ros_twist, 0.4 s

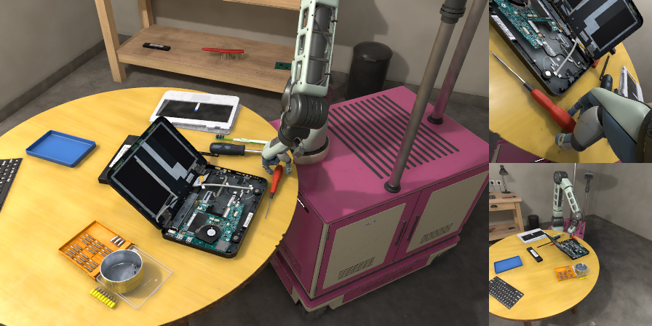R 483 157 778, -27 8 -96, 74 -62 -26, 21, tips 12 16 105, 13 62 105, 5 37 62, -8 34 55, -18 33 50. Camera 917 862 1523, -32 -68 -66, -91 42 0

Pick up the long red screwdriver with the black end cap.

twist: {linear: {x: 0.000, y: 0.000, z: 0.000}, angular: {x: 0.00, y: 0.00, z: 0.00}}
gripper: {position: 0.012}
thumb: {thumb_x: 0.000, thumb_y: 0.018, thumb_z: 0.000}
index: {index_x: 0.000, index_y: -0.016, index_z: -0.001}
middle: {middle_x: 0.000, middle_y: 0.000, middle_z: 0.000}
ring: {ring_x: 0.000, ring_y: 0.000, ring_z: 0.000}
little: {little_x: 0.000, little_y: 0.000, little_z: 0.000}
